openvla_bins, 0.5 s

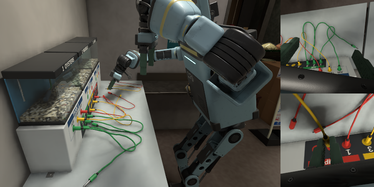R -208 -42 1149, -50 81 30, 17 43 -89, 11. L 27 -99 619, -2 91 42, -27 40 -87, 110. Base. Camera 545, 3 -91 -42

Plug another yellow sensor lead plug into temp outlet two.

122 160 41 128 141 134 1 128 128 128 128 128 128 254 128 128 128
